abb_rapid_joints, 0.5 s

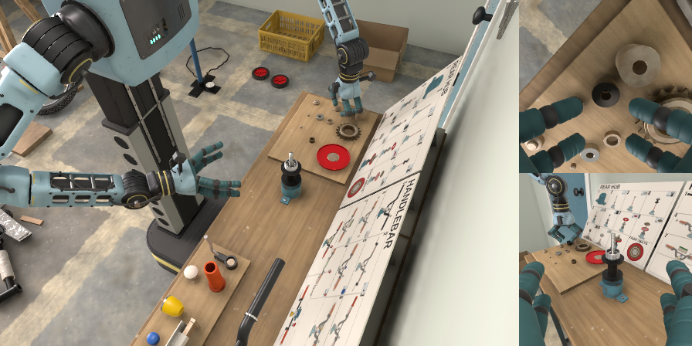R joints -38 65 -25 124 26 22 91, 320 -133 174, 63 76 -18, 77 -64 -1, 112, tips 19 -66 131, 19 66 131, -19 66 131, -19 -66 131. L joints 77 50 -119 81 -93 51 -9, 468 318 38, 0 0 -100, 72 -69 0, 36, tips 19 26 110, 19 -26 110, -19 -26 110, -19 26 110. Torso joints 822. Base. Camera 706 -572 905, -33 51 -80, 88 48 -7
T_ROB_R: MoveAbsJ [-38.2,64.8,-24.6,123.9,26.4,21.7,91.1], vmax, fine, tool0;
T_ROB_R: g_MoveTo 111.7;
T_ROB_R: Set_thumb [18.6,-66.0,131.1];
T_ROB_R: Set_index [18.6,65.9,131.1];
T_ROB_R: Set_middle [-18.6,65.9,131.1];
T_ROB_R: Set_ring [-18.6,-65.9,131.1];
T_ROB_L: MoveAbsJ [77.2,49.7,-118.8,81.1,-93.4,50.6,-8.8], vmax, fine, tool0;
T_ROB_L: g_MoveTo 35.6;
T_ROB_L: Set_thumb [18.6,25.9,110.4];
T_ROB_L: Set_index [18.6,-25.8,110.4];
T_ROB_L: Set_middle [-18.6,-25.7,110.1];
T_ROB_L: Set_ring [-18.6,25.7,109.9];
Set_torso [821.6];
Set_base [0.0,0.0,0.0];

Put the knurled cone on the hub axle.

T_ROB_R: MoveAbsJ [-38.2,64.8,-24.6,123.8,26.4,21.8,91.1], vmax, fine, tool0;
T_ROB_R: Set_thumb [18.6,-65.8,131.2];
T_ROB_R: Set_index [18.6,65.7,131.2];
T_ROB_R: Set_middle [-18.6,65.7,131.2];
T_ROB_R: Set_ring [-18.6,-65.7,131.2];
T_ROB_L: MoveAbsJ [74.8,48.1,-118.8,78.3,-93.5,48.5,-9.3], vmax, fine, tool0;
T_ROB_L: g_MoveTo 35.7;
T_ROB_L: Set_thumb [18.6,26.7,111.3];
T_ROB_L: Set_index [18.6,-25.5,110.2];
T_ROB_L: Set_middle [-18.6,-25.9,110.2];
T_ROB_L: Set_ring [-18.6,25.2,109.3];
Set_base [0.0,-0.1,0.0];
